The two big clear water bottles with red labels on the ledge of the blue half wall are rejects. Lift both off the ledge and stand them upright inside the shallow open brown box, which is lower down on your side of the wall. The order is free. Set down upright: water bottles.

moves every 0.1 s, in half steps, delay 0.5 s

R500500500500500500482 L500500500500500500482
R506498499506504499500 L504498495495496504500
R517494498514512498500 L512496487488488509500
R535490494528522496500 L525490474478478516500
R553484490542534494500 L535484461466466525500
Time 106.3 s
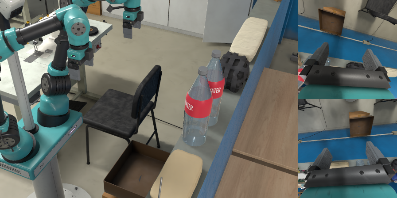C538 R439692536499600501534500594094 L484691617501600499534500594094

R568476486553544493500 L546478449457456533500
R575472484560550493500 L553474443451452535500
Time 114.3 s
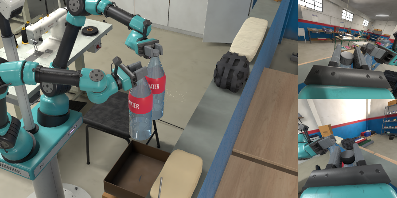C538 R497693542584482551552500415033 L510689570545474415412500453033

R493604502 L493606502
R495606504500498503500 L496606502
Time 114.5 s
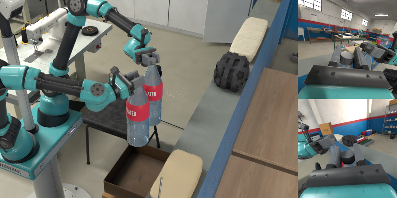C538 R495704544584482552553500415033 L507700571544474414411500454033

R496606502 L496606502500500503500
R497606500 L496606502
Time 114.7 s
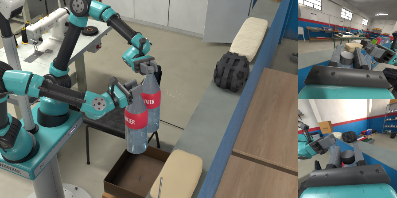C538 R493716544584482552553500415033 L506712572544474414411501454033

R499606502 L497606500
R499604502 L500606500
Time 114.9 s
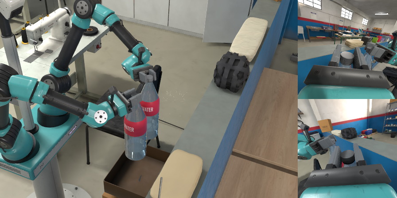C538 R492727545584482552553500415033 L505724572544474414411501454033

R499602502 L500604500
R500598500 L500598500
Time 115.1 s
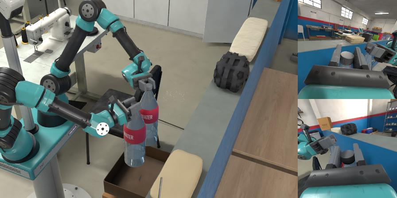C538 R492739545583483552553500415033 L505736572544474414411501454033

R500592500502498501500 L498592499
R498580499 L499580502
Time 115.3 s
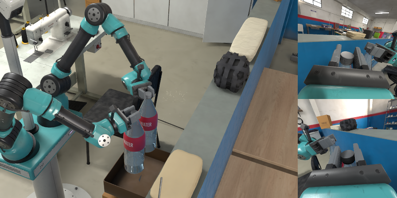C538 R491751545583483552553500415033 L504748572544474414411500454033

R499566502 L500566500
R499548502 L500548500
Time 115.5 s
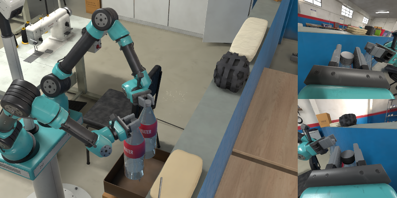C538 R491762545583483552553500415033 L504759572544474414411500454033

R500530500 L498530499
R500516500 L498516499
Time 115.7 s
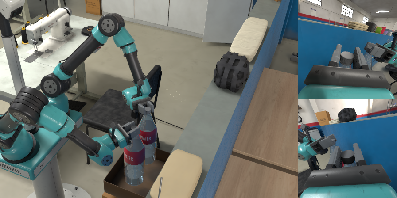C538 R491773545583483552553500415033 L504770572544474414411500454033

hold
hold
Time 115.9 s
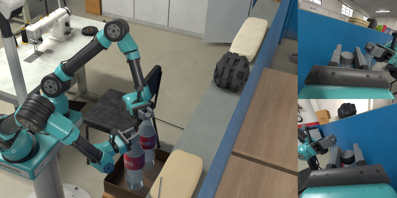C538 R491781545583482553554500416033 L504779573544474414411500454033

hold
hold
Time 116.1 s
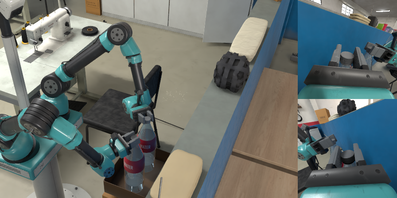C538 R491786545583483553554501416033 L504783572544474414411500454033

hold
R500502500 L500504500
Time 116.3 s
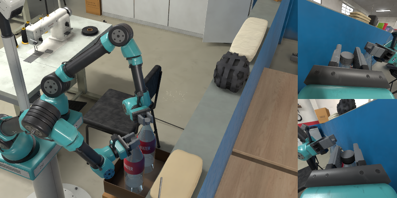C538 R491788545583483553554501416033 L504785572544475414411500454033

R500506500 L500508500
R500508500 L500510500
R500506500 L500508500
R500506500 L500508500
